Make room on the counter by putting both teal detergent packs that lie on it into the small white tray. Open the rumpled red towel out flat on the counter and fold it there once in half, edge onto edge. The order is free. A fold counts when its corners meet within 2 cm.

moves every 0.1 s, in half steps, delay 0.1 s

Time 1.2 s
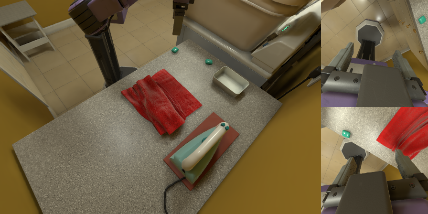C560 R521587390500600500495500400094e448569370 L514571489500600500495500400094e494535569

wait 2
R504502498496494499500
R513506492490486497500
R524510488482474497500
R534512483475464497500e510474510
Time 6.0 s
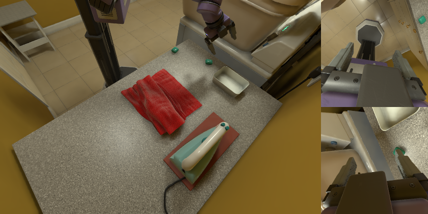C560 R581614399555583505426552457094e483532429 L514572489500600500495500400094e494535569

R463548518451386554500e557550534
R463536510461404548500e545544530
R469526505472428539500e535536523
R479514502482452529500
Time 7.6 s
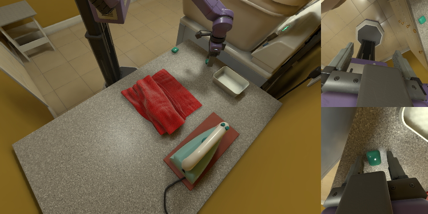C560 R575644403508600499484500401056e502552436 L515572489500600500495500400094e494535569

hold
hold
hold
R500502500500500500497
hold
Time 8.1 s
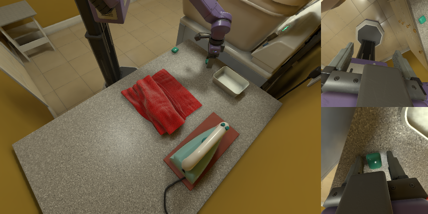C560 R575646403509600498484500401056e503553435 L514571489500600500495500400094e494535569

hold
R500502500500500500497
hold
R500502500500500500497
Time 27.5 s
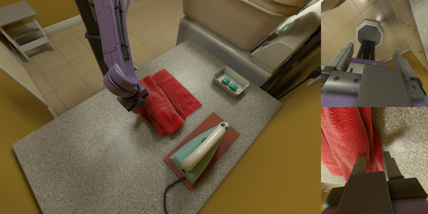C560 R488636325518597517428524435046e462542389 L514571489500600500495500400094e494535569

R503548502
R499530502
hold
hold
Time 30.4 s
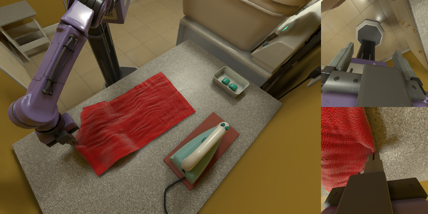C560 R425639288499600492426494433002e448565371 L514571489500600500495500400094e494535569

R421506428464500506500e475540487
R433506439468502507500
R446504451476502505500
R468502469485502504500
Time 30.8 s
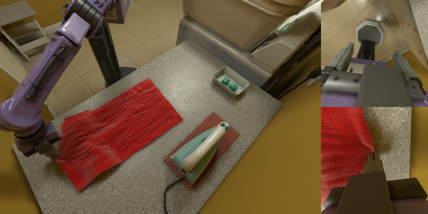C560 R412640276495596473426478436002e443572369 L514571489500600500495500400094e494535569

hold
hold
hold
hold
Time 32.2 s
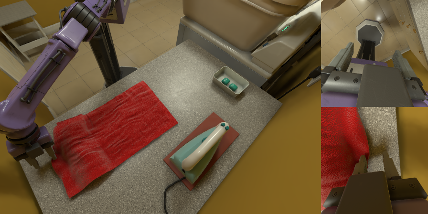C560 R408639273494594467426473438039e441574368 L514571489500600500495500400094e494535569

R533398519508500499500
R563402536516500494500
R586418552525500493500
R602442564529500491500
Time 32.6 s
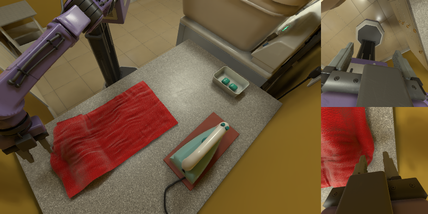C560 R414623276495596472426478437039e445568370 L514571490500600500495500400094e494535569

R612456571529500494500
R615474573524500495500
R617486577517502497500
R616500579510504497500
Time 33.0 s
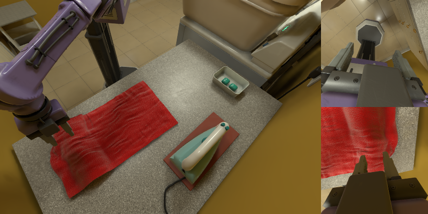C560 R430616286499599485425489435039e454558375 L514571489500600500495500400094e494535569

R616506581508504499500
R615510583508504499500e590468567
R614512582508504499500e584476568
R612512581506504499500e577482570
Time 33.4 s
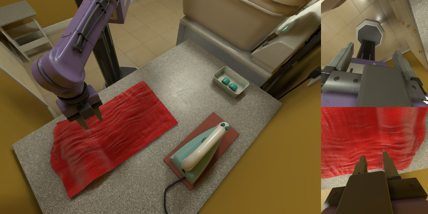C560 R453616301499600491424493436039e470550386 L514571490500600500495500400094e494535569

R613512579506504499500e567484571
R614510582508504499500e560488570
R614510582508504499500
R612510581508504499500
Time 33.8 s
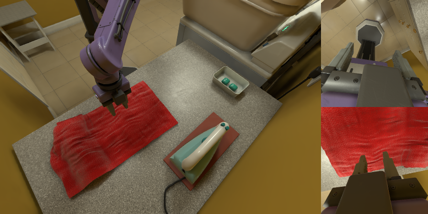C560 R472618315499600494422496438039e483547398 L514571490500600500495500400094e494535569

R613512579506504499500
R612510578506504499500e538498567
R612510578506504499500e536502563
R599508571507504497500e530504554
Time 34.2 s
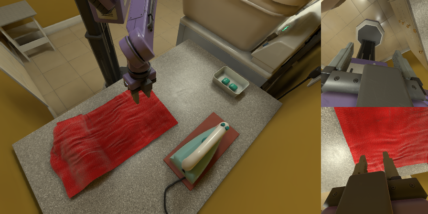C560 R491620328499600497420498439039e490546410 L514572489500600500495500400094e494535569

R583508560506504499500
R555506540
hold
R508500506
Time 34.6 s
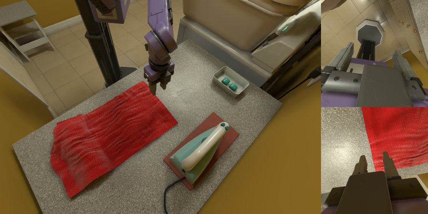C560 R505621338500600499419499441039e495547419 L514572490500600500495500400094e494535569

R500500500501500498500
hold
hold
R499516502
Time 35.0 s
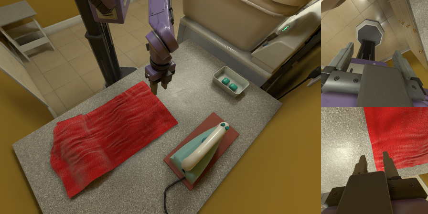C560 R505621338500600500419500441039e495547419 L514571489500600500495500400094e494535569

R499540502499500502500
R498570503498502503500
R498588503e525542496
R498592503498502503500
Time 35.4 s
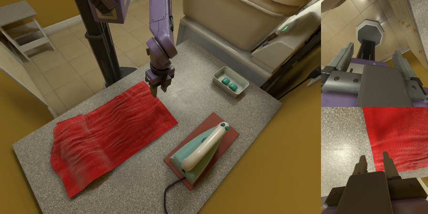C560 R505628338499600499419499442039e496549419 L514571490500600500495500400094e494535569

R496584502498502503500
R498568503498502503500
R498552503
R499534502
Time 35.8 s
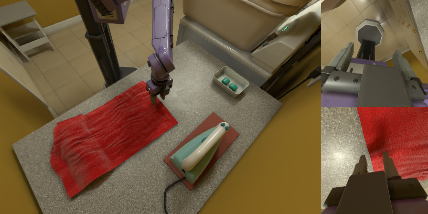C560 R505643339497600498418497443039e500556418 L514571489500600500495500400094e493535569

hold
hold
hold
hold
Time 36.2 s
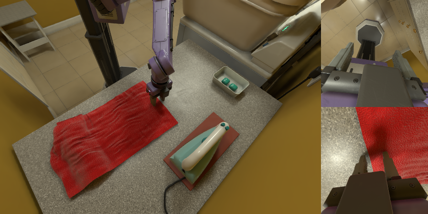C560 R505645339497600498418496443039e501557417 L514571490500600500495500400094e494535569

R500504500500500500492
hold
R500502500500500500492
hold
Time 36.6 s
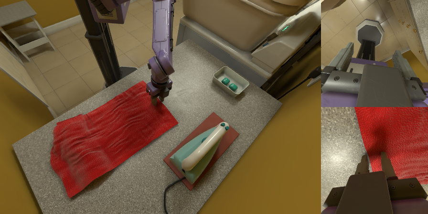C560 R504645339497600497418496443024e501557417 L514571490500600500495500400094e494535569

R500502500500500500492
hold
R502504501501500498493
hold
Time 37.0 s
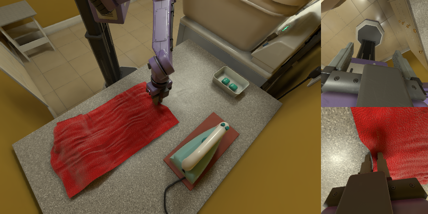C560 R504645339497600497418495443009e501557417 L514571490500600500495500400094e494535569

R502504501503500500497
hold
R500504500502500501497
hold
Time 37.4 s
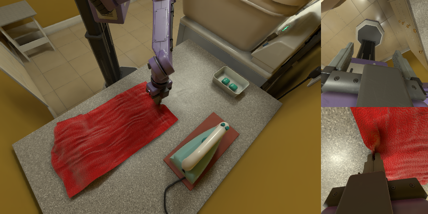C560 R504645339497600498418496443004e501557417 L514571490500600500495500400094e494535569

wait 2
R504498508501500498500
R515484528502498497500e501486526
R527470551504494495500e502474546
R538460574504492495500e502468566
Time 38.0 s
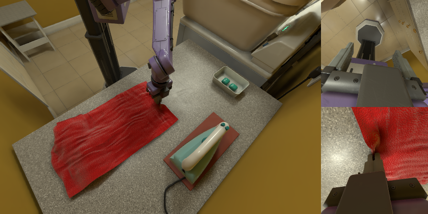C560 R505645340497600498418497443004e501557418 L514571489500600500495500400094e494535569

R543462588504492495500e498468575
R549476597502492497500e499476580
R550490598503492500500e499484580
R552498596503492500500e499490580
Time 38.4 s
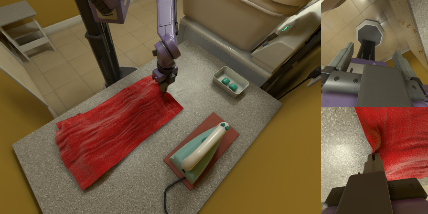C560 R512639354500600499421500439004e501552431 L514572490500600500495500400094e494535569

R551500596503492500500e497494579
R553500597501492498500e491492575
R557498595500492500500e479478556
R563500590e470466535
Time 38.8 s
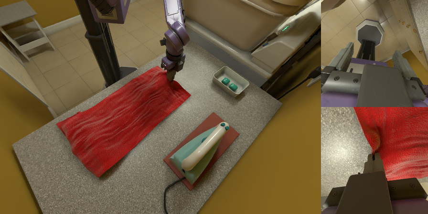C560 R521639370500600500424500435004e501550445 L514571489500600500495500400094e494535569

R570500585e468460514
R577500578e473464500
R581498576e477470491
R582498574e483476483
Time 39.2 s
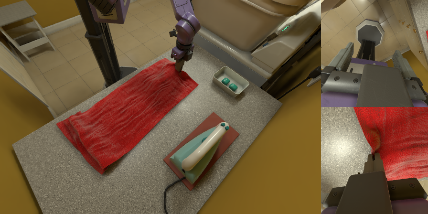C560 R533639385500600499425499434004e496544450 L514571490500600500495500400094e494535569

R582498574e490486483
R583500572e497494483
R583502572e509508491
R583508572
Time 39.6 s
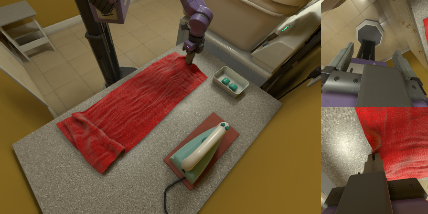C560 R547639398500600499425499434004e494542448 L514571490500600500495500400094e494535569

R582514571e523528502
R580518570e526532499
R575520564
R560518553
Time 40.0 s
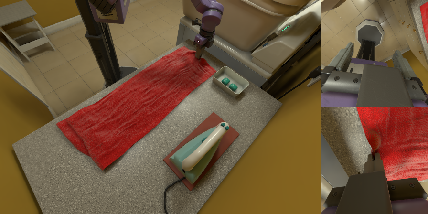C560 R561640410500600499425499434004e497546448 L514571490500600500495500400094e494535569

R545514540
R527508524
hold
R502500501501498498500
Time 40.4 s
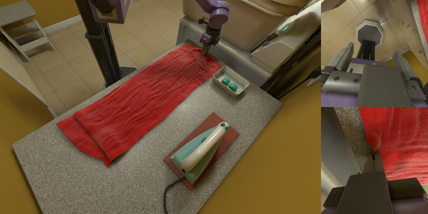C560 R570643418500600499425499434004e501551448 L514572490500600500495500400094e494535569

hold
hold
hold
R500500500500500500536
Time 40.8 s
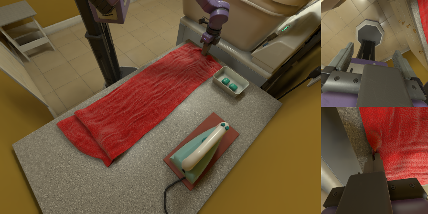C560 R570643418501600500426500433004e501551448 L514571489500600500495500400094e494535569

hold
hold
hold
R500492500
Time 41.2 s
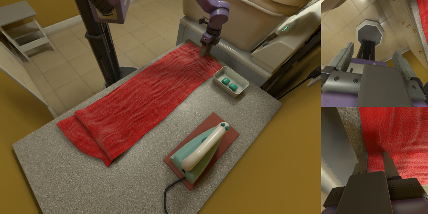C560 R570643418501600500426500433040e501551448 L514571490500600500495500400094e494535569

R500466500
R493438493
R477422471500502500500
R455426446
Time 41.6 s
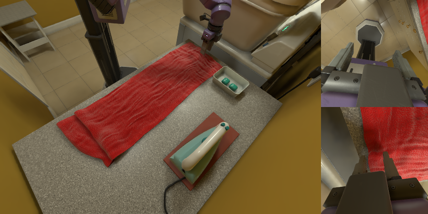C560 R570637418501600500426500433040e500549448 L515572490500600500495500400094e494535569

R436444422500504500500
R423462408e466458475
R418474402499504502500
R416478400500504503500
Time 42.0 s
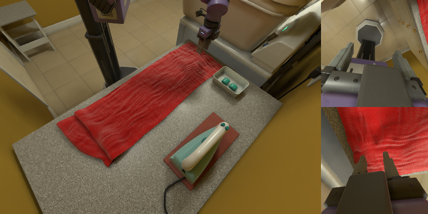C560 R559627404501600500424501435040e493540444 L514571490500600500495500400094e494535569

R415480402499506502500
R411482404500506500500
R407488406
R403490408500504500500
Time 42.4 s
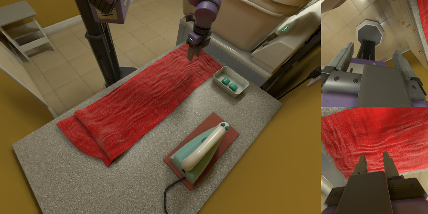C560 R544624388501600500422501437040e487535438 L514571490500600500495500400094e494535569

R401494412497506500500e471480469
R401496414497506500500
R400498416497506500500
R400498416497504500500
